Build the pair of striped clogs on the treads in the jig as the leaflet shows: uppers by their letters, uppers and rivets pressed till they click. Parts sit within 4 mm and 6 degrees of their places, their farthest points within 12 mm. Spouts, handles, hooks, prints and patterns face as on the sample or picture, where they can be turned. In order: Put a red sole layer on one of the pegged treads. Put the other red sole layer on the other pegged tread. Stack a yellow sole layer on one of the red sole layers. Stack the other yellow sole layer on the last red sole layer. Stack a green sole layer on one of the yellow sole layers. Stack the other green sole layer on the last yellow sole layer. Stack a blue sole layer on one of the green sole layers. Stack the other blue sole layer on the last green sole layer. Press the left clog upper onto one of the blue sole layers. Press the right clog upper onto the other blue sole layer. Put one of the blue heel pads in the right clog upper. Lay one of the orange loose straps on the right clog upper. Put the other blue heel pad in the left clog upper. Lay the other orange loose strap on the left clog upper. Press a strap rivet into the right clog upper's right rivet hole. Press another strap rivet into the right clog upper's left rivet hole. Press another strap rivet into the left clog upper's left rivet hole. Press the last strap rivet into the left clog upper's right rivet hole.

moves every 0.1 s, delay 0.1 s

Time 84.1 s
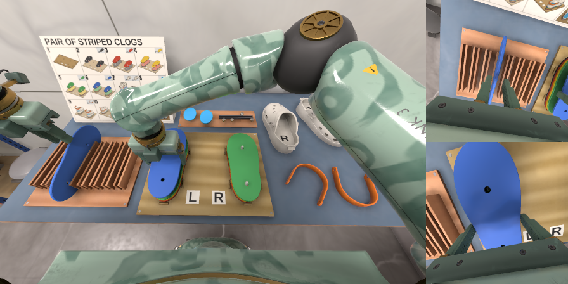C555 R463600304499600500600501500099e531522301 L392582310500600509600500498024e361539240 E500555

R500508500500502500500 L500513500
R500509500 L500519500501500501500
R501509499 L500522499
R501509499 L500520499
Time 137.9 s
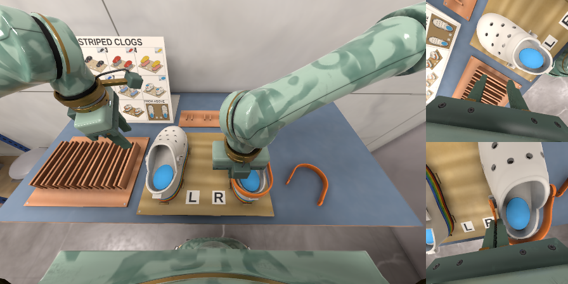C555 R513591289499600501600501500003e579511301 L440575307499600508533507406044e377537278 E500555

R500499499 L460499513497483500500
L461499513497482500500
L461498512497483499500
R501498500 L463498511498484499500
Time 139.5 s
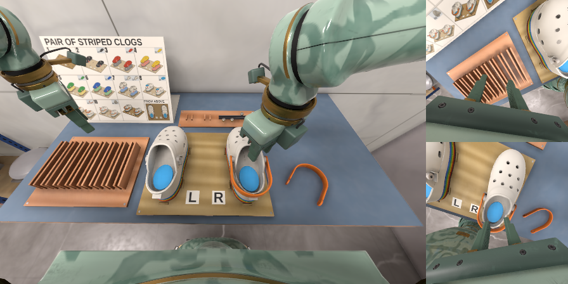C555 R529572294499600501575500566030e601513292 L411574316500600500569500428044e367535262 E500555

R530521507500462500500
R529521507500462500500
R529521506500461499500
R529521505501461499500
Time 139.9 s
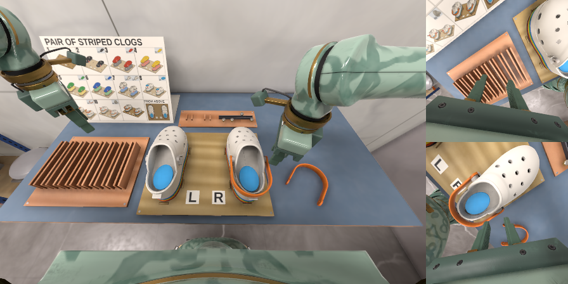C555 R541581297500600500532500595030e611524288 L411574316500600500569500428044e367535262 E500555

R530521504501461500500
R530521503500462500500
R529521503500462499500
R527519503501464499500
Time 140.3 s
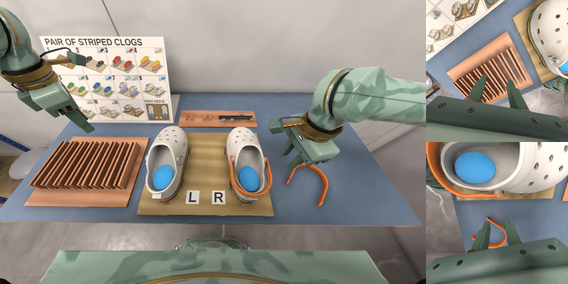C555 R556592299500600500467500594030e623539275 L411574316500600500569500428044e367535262 E500555

R517511501501477500500
R506503500
hold
hold
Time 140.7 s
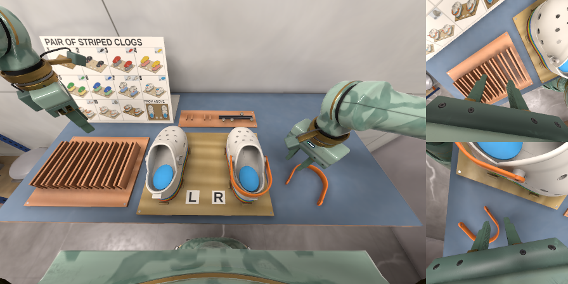C555 R560595299500600500448500586030e626541270 L411574316500600500569500428044e367535262 E500555

R510508500500486500500
R520515501500473500500
R519513501500476500500
R512507500500485500500
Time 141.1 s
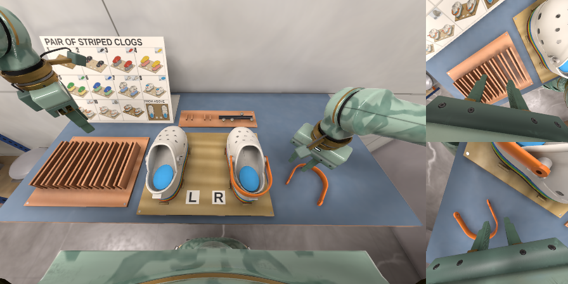C555 R566599300501600500427500568030e629544265 L411574316500600500569500428044e367535262 E500555

R505503500500493500500
hold
hold
hold
R500507499
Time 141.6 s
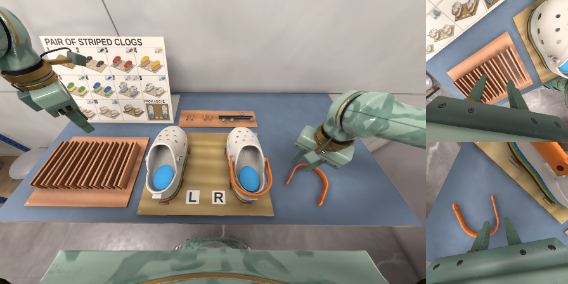C555 R568600300500600500423500563030e629544263 L411574316500600500569500428044e367535262 E500555

R500516499500501499500
R500521499
R500523499
R500520499
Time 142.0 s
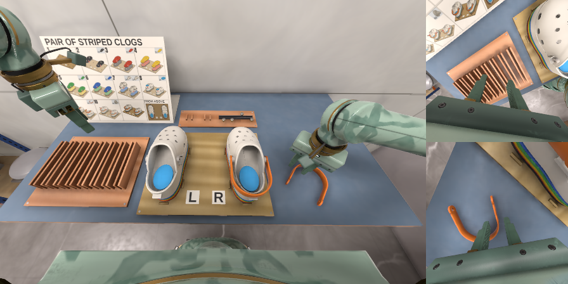C555 R568608299502600500423501564030e629548263 L411574316500600500569500428044e367535262 E500555

R500515499
R500507500
R500502500501500500470
hold
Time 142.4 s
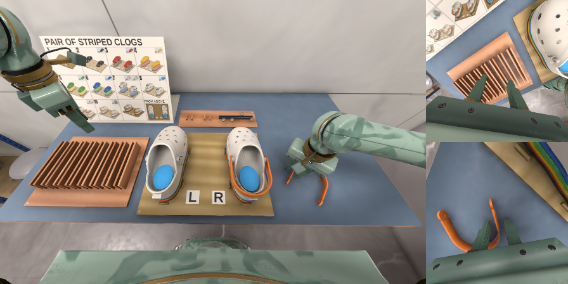C555 R568613299502600500423501564027e628550263 L411574316500600500569500428044e367535262 E500555

hold
hold
hold
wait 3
R500498499
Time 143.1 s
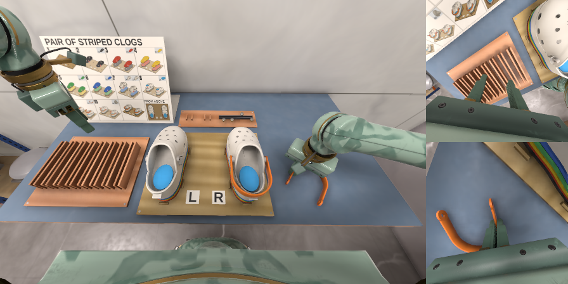C555 R568613299501600501423501564003e629550263 L411574316500600500569500428044e367535262 E500555

R500491499
R500481500
R500467500
R500454500499501500500
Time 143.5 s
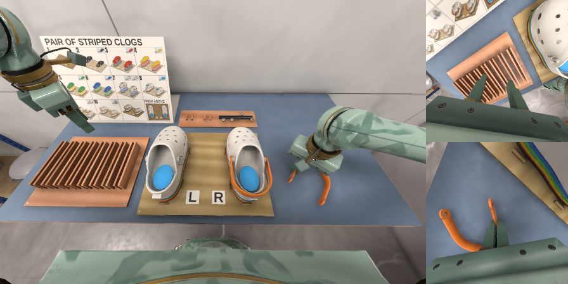C555 R568605299501600501423500564003e629546263 L411574316500600500569500428044e367535262 E500555

R497448499499503500500
R491448498500505500500
R478456497499513500500
R464465496499522500500
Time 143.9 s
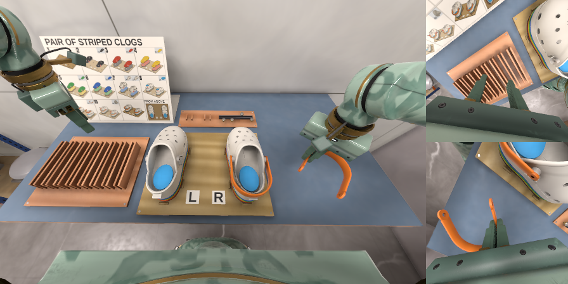C555 R563583299501600501431500572003e627537269 L411574316500600500569500428044e367535262 E500555

R455479495499530500500
R451490493500535500500
R451496493500537500500
R452498494500537501500
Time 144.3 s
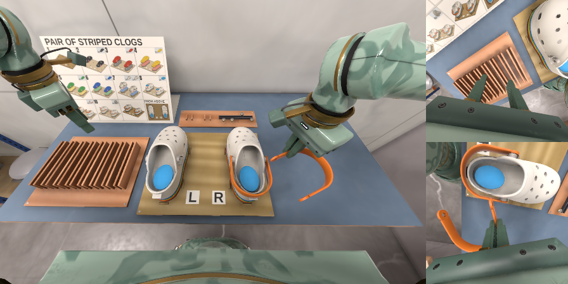C555 R542577296502600500474500597003e612526286 L411574316500600500569500428044e367535262 E500555

R454499494500538501500
R455499494500538501500
R456498494500538501500
R456498494500538501500
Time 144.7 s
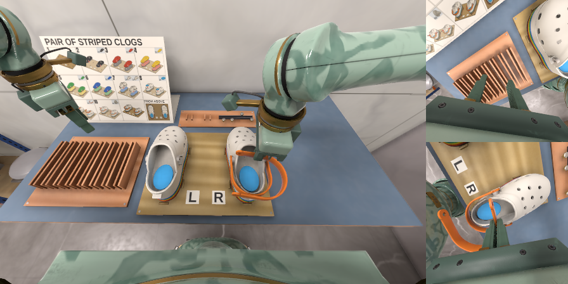C555 R523576294501600500531500595003e593516297 L411574316500600500569500428044e367535262 E500555

R456499494500537501500
R455499495500537501500e454481509
R454498495500537501500e453482505
R452498494500538501500e449482501
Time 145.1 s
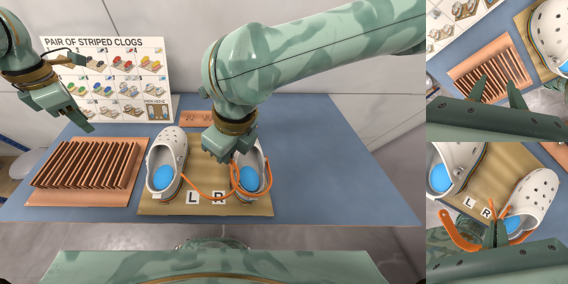C555 R503576292501600500578499563003e572506301 L411574316500600500569500428044e367535262 E500555

R450498493501538501500
R449499494501536501500
R452500494500532502500
R459503495500526502500
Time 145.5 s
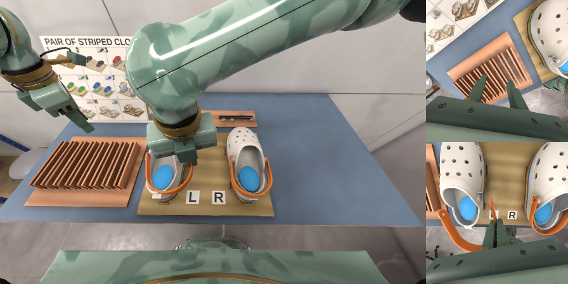C555 R482575290501600500599499514003e549499298 L411574316500600500569500428044e367535262 E500555

R474509497500516501500
R490514499500506501500
R498510500
hold
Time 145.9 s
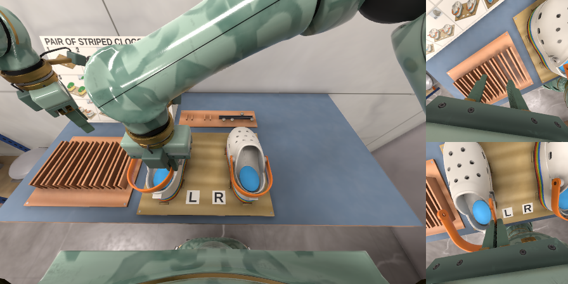C555 R475580289500600500600500499003e542500297 L411574316500600500569500428044e367535262 E500555

hold
hold
R501504500501499498500
R503508501501498496500
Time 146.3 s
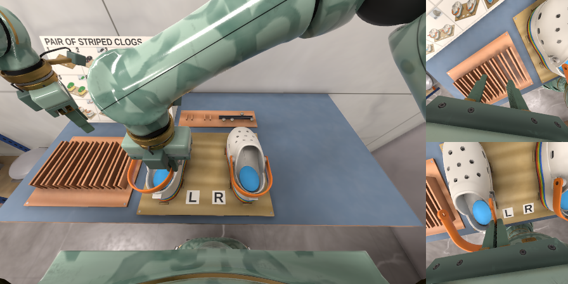C555 R475580289500600500600500500003e542500297 L411574316500600500569500428044e367535262 E500555

R502510501
R501510500500500499500
R503508499
R504506499
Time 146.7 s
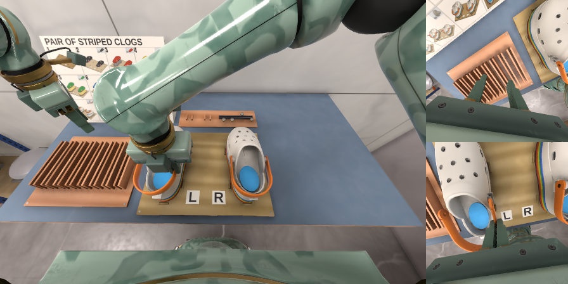C555 R476585289504600501600496501003e539502298 L411574316500600500569500428044e367535262 E500555

R503506500
R501508500
R499508500500499502500
R497507500500500504500
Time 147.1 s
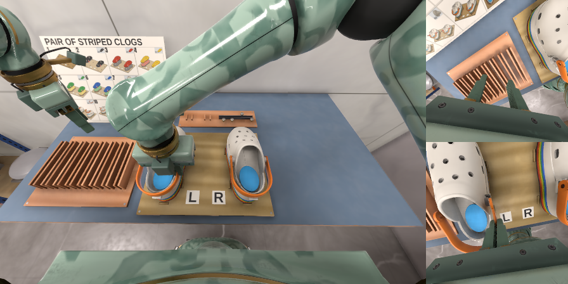C555 R476588289502600501600498501003e540504299 L411574316500600500569500428044e367535262 E500555

R498507500
R499506500
R500503500
R500500500501499500513
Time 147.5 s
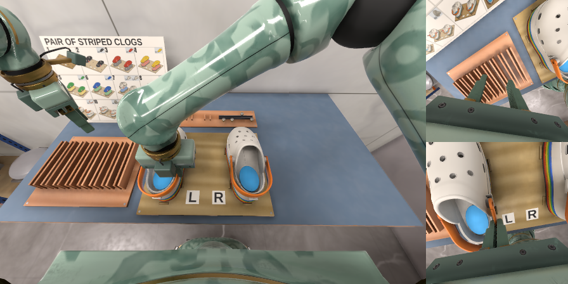C555 R476591290500600501600500501003e540506300 L411574316500600500569500428044e367535262 E500555

hold
R500499500500500500500
hold
hold
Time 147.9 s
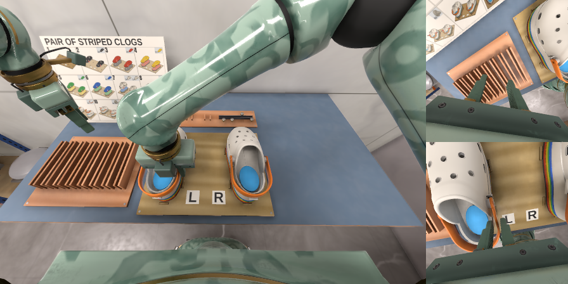C555 R476591290500600501600500501016e540506300 L411574316500600500569500428044e367535262 E500555

hold
R500500499
hold
R500499499
R500492500
R501484500 L501500500
R502471502499501501500 L506499502500497498500
R505464506498503502500 L514498505499494495500
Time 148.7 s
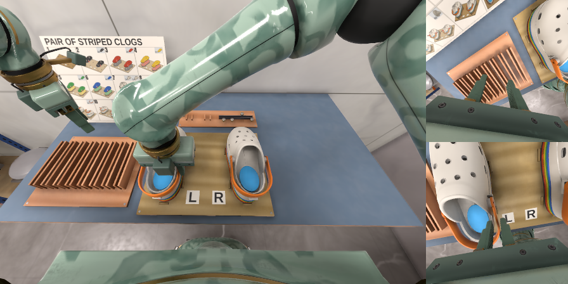C555 R476586290500600501600500501016e542502298 L412574317500600500570499428044e368535263 E500555

R515476519495510505500 L525497510499489491500
R524494532491517509528 L536497515499483487500
R529505539489521511500 L544496520499480484500
R529508539489521511500 L548495522499478482500
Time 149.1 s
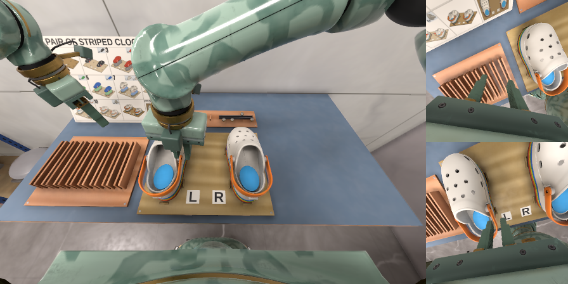C555 R483578300489599492598510482035e561505302 L424573322516599499582486444044e371536270 E500555

R528509538489522511500 L548494522498477481500
R527509538489523511500 L548494522498476481500e512512516
R527509540488523512500 L549496522497476482500
R528508540488523512500 L548499521494476483500
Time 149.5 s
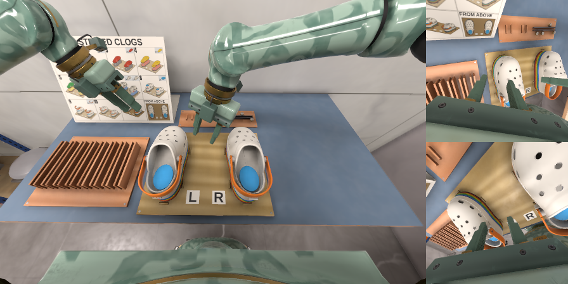C555 R496582318467593482583519448044e582517302 L445571332542591506589461476044e377541278 E500555

R528508541488523512500 L547502520491476485500
R527507541489523512500 L545505519488476487500
R527507541489524512500e523532493 L542509516485477488500
R527507541489523512500e519539493 L538512514483479490500
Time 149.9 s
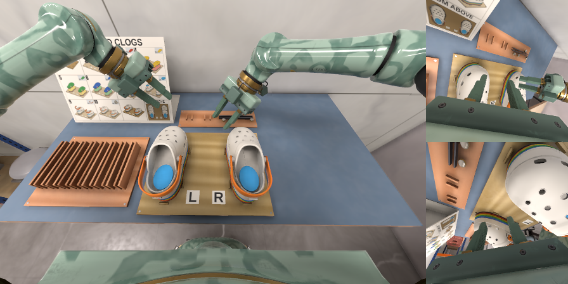C555 R508586336444581482555520419044e594531299 L466573341557582510580442516044e386545287 E500555

R528508542489522512500e513541493 L534514512480480491500
R528508542489522511500e506539494 L532514510479481492500
R528507542489522511500e500535496 L531514509478481493500
R527508540490520510500e493532498 L531514509478481492500
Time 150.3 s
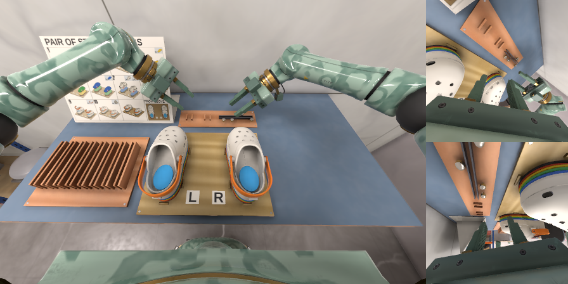C555 R521589355426566492521511403044e597547297 L481579346565576504562445556044e397548295 E500555

R521515532493515508500e488529500 L531514510479482492500
R513521522495511505500e486525500 L530514510479482492500
R506521511498506503500e488521500 L531515510478481493500
R500517503e491515499 L531514510478481493500
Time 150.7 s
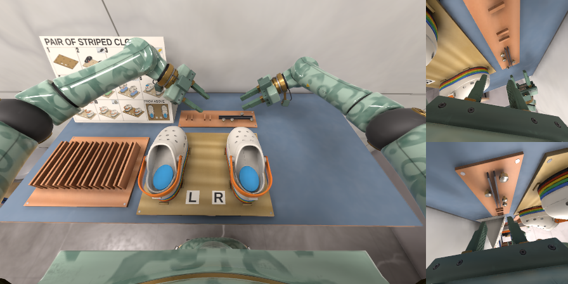C555 R530596367418558501500501400044e593557297 L493585350572569498540461583044e405551298 E500555

R499509500e495508500 L532514510478482492500
Re498503500 L532516511479482492500
R499499499 L526521510484485494500
L518525506489490496500
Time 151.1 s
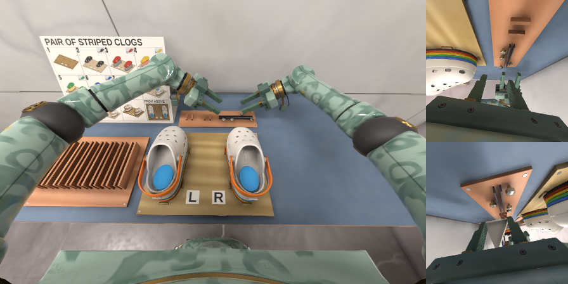C555 R530601368418557502499501400044e591561296 L509593356581559497508493599044e419558302 E500555

L509523503494495498500
L503518501
L500510499
hold
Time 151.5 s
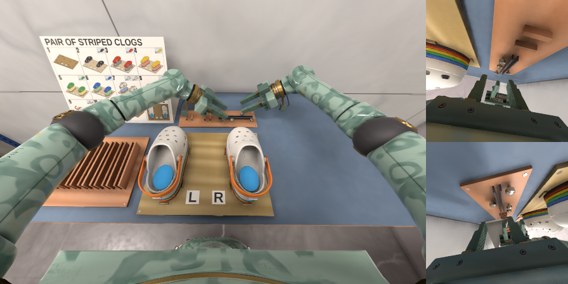C555 R530601368418557502499502400044e591561296 L512602357582557498502501600044e423562301 E500555

L499500500
hold
hold
R500505500499500499477 L500504500500499500481
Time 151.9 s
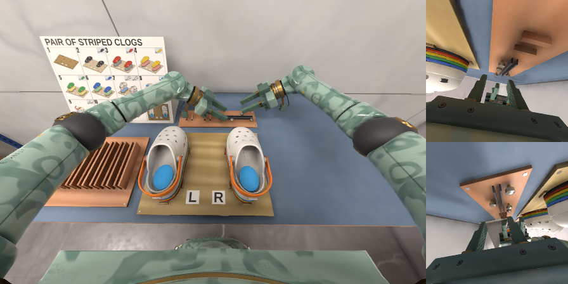C555 R530601368418557502499502400044e591561296 L512603357582557498502501600044e423563301 E500555

R501511499 L499509500
R502514500e493510500 L499512500
R502513500500499500500 L499511500501500500500
R501512499 L500509500
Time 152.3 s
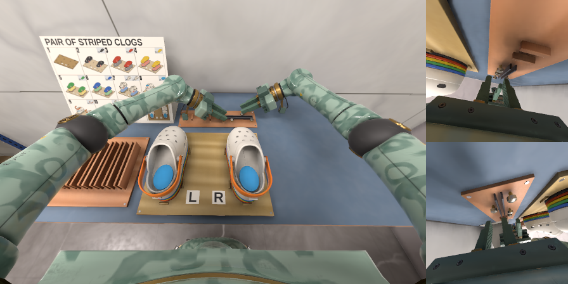C555 R531605368418558501499501400021e587564297 L512607357582557499501501600025e424565301 E500555

R500508499 L499507500
R500504499 L500504499
R500501499500500500489 L500501499500500500485
hold
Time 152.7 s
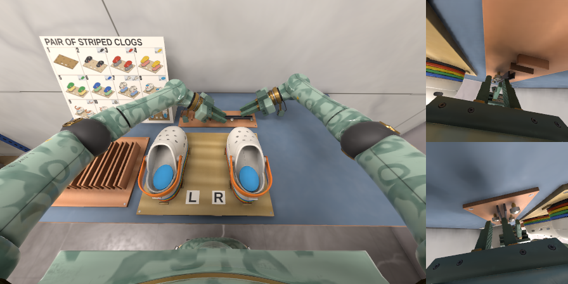C555 R531608368418558501500501400021e586565297 L512609358582557499501500600025e425566300 E500555

hold
hold
R500500500500500499497
R500500500500500499506 L500500500500500500497
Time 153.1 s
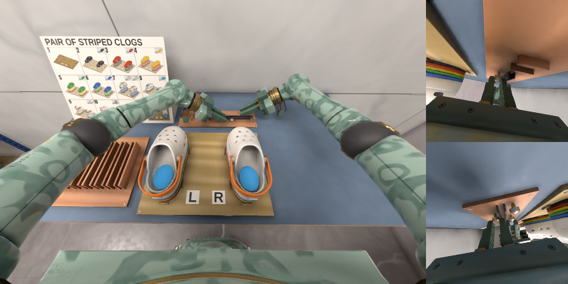C555 R531608368418558501500501400013e586565297 L512609358582557499501500600013e425566300 E500555

L500500500500500500497
L500500500500500500506
R500499500 L500498499
R500493500 L500492499
R500483499501500500500 L500483499501501500500
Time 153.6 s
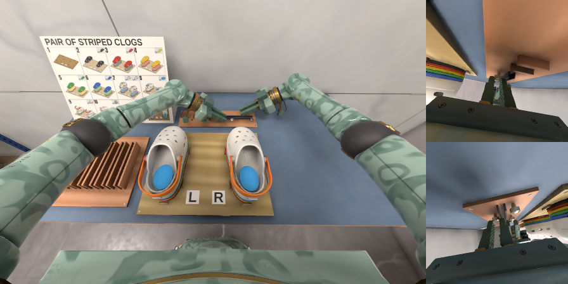C555 R531608368419558500500500400013e587564297 L512609357582557499501500600013e424566300 E500555

R501471495504497499500 L500472496504504501500
R502465490509493498500 L499465491509507503500
R504474482516487495500 L498474485516513506500
R506486476522481492500 L497487480522518508500
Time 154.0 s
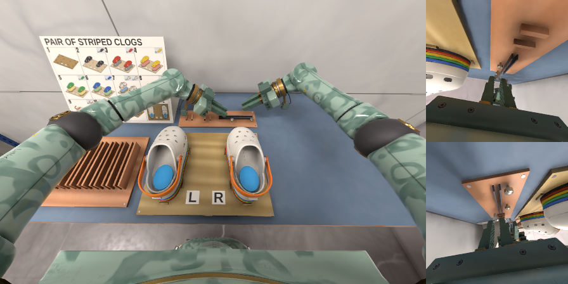C555 R532596365421561501507511401013e596560294 L511597355580560499509490599013e419559302 E500555

R506493476524479492500 L497493479524521508500
R505494476524479492500 L497495479524521508500
R506494476525479491500 L496495480525521509500
R506494477525479491500 L496494480525521509500
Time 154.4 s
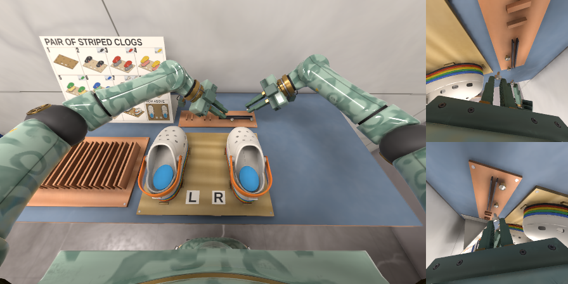C555 R534593354429571502540542418013e606560288 L510594346571570500541458581013e414556301 E500555

R506494477525478492500 L497494480524521508500e490490499
R505494477524478492500 L497494481525522508500
R505494476524478493500 L497493480524522507500
R506493476523477493500 L497493479523523506500
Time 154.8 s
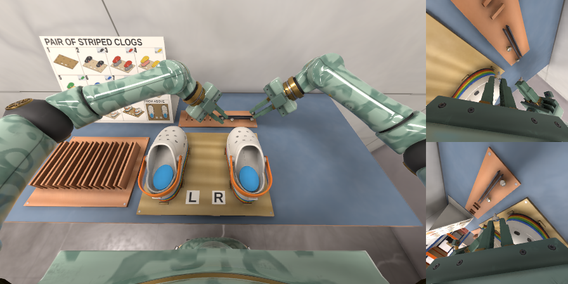C555 R536591345437577508565558451013e611560283 L509592339564577506566442548013e411553301 E500555

R506492475522476494500 L498493478523524506500
R505492474522475495500 L498493478523524506500
R504492474522475495500 L498492478521525505500
R504492474521474495500 L498492477520526504500
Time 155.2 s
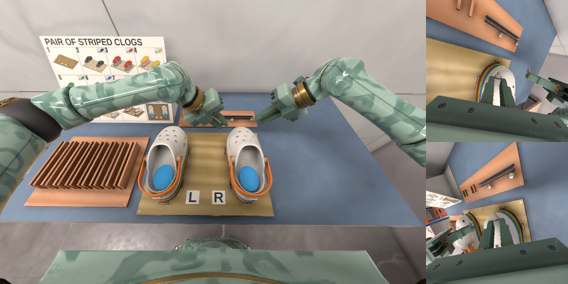C555 R539587333441579514581559507013e620560273 L507588328560579512580441492013e406551299 E500555

R505492473519473496500 L497493477520527504500
R505492473518472497500 L498493477518528504500
R504492474517472497500 L499492477517528503500
R504493475517471496500 L498493478517529503500
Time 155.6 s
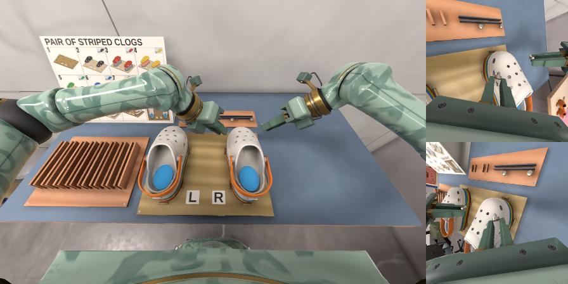C555 R541584323440579513573547550013e624559267 L506586319560579511572453449013e404551298 E500555

R504493474517470496500 L498493478517529503500
R504493474516471497500 L499493478516529503500
R505493474516471497500 L498493477516529503500
R505493474516471496500 L498493476516529503500
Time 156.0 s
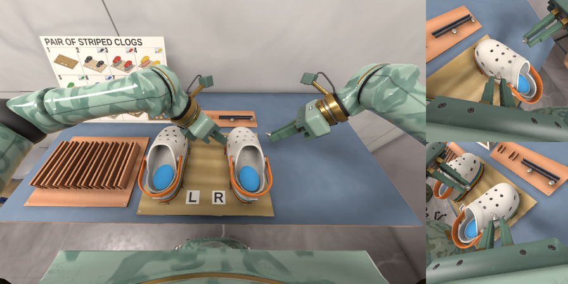C555 R543581312440580507544525586013e627557262 L506582310561579505542474413013e402550297 E500555

R505495475515472496500 L497495477515528503500
R505498477513475497500 L498499480514525503500
R502506486508485499500 L499507488508515502500
R500512495 L500513495503505501500
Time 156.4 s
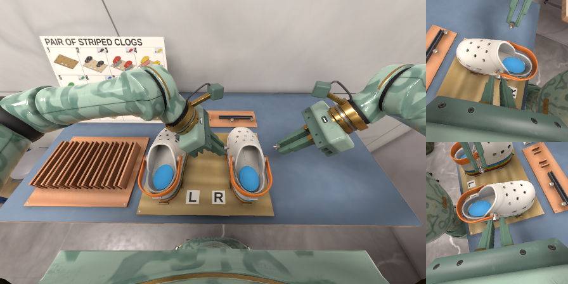C555 R545579301443582501505502600013e630554257 L505581300558581500503497400013e402549298 E500555

R500510499 L500510499
hold
hold
hold
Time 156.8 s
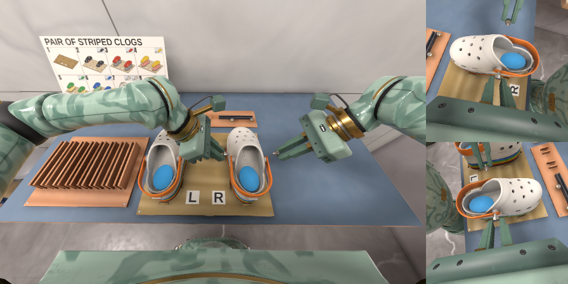C555 R545583299443582500500500600013e630555255 L505584299557582499499500400013e402551297 E500555

R500504500 L499507500
R500508500 L499514500
R500513500 L500516500
R500517500500499500500 L500515500
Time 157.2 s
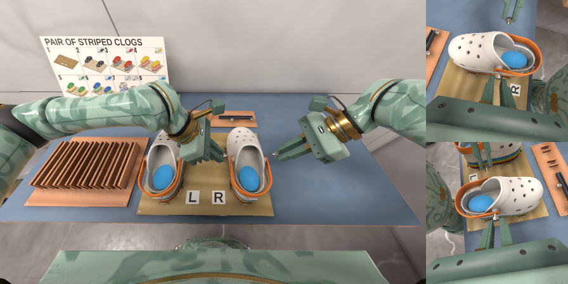C555 R545585299443582500500500600013e630556255 L504588299557582499499500400013e402553297 E500555

R500516500 L501511500
R499511500 L501505500
R499506499501500499500 L502501499
R498502499 L504499499
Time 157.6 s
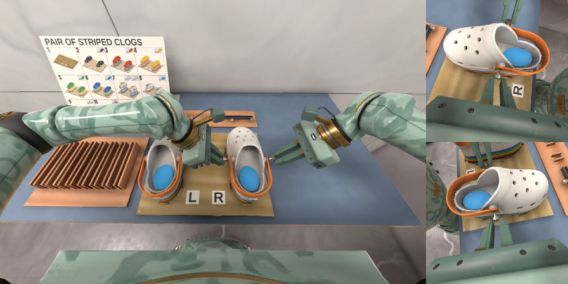C555 R545592300443582500499500600013e630559254 L505592299557582499499500400013e402557296 E500555

R497500500500500500500 L504499500500500499500
R497500500 L504499500
R496500499 L503499500
R496499499 L503499499
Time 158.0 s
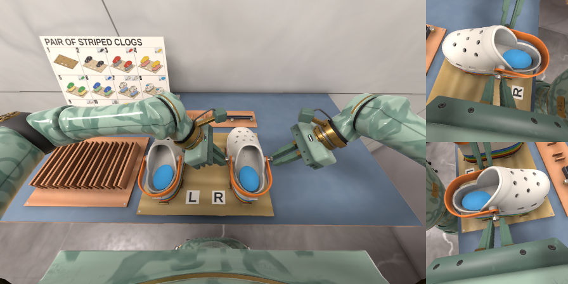C555 R544592300444583500499500600013e629560255 L507592299558581499499500400013e404557296 E500555

R496499500 L503500499
R497500500 L503500499
R497500499
R496500499
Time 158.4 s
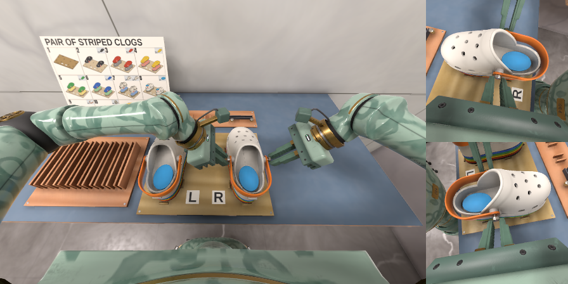C555 R542592300444583500499499600013e628561256 L508592299558581499499500400013e405557297 E500555

hold
hold
hold
R497499500 L503499499
